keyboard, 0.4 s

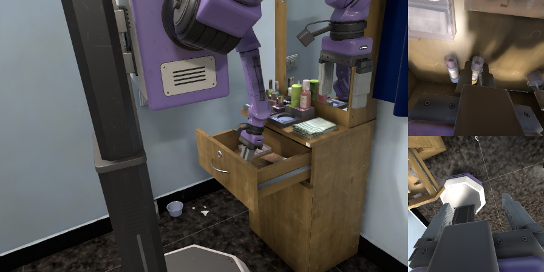R 276 240 677, 0 100 0, 33 0 -95, 94. L 100 633 1109, -31 94 -14, 40 0 -92, 18. Base. Camera 1159, -4 41 91, 100 9 0

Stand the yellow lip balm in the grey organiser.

L> d16 r43 w9 i3 e1 l11 x18
